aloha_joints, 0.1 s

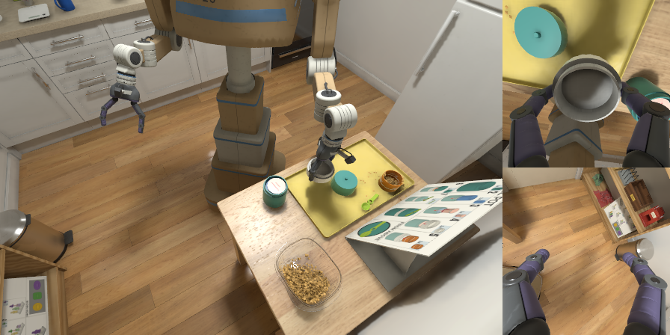R joints -14 5 -2 125 20 -71 56, 380 -340 208, 61 -13 -78, 19 -93 31, 106, tips 0 -62 146, 0 61 147. L joints 11 6 8 91 20 -103 119, 362 379 130, 0 1 -100, 84 -54 -1, 83, tips 0 51 146, 0 -48 147. Torso joints 652. Base. Camera 871 262 805, -56 -15 -82, -23 97 -2
[0.188, 0.109, 0.134, 1.581, 0.343, -1.792, 2.080, 0.66, 0.000, 0.051, 0.146, 0.000, -0.048, 0.147, -0.251, 0.080, -0.035, 2.174, 0.355, -1.246, 0.974, 0.84, 0.000, -0.062, 0.146, 0.000, 0.061, 0.147, 0.652, 0.000, 0.000, 0.000]

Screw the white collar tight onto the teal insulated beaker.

[0.270, 0.070, 0.020, 1.499, 0.315, -1.778, 2.085, 0.54, 0.000, 0.011, 0.138, 0.000, 0.007, 0.129, -0.251, 0.079, -0.033, 2.174, 0.353, -1.246, 0.974, 0.84, 0.000, -0.061, 0.146, 0.000, 0.061, 0.147, 0.652, 0.000, 0.000, 0.000]
